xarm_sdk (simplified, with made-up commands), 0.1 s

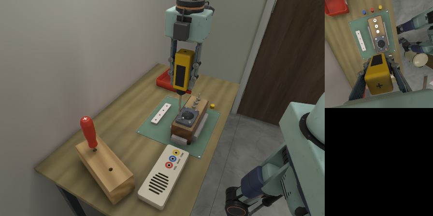R 384 -125 234, 0 0 -100, -97 26 0, 41. Camera 345 359 525, 15 -76 -64, -98 -21 2
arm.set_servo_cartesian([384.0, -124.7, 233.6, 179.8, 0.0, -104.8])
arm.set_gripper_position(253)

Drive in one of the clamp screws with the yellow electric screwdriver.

arm.set_servo_cartesian([384.0, -124.7, 233.7, 179.8, 0.0, -104.9])
arm.set_gripper_position(173)
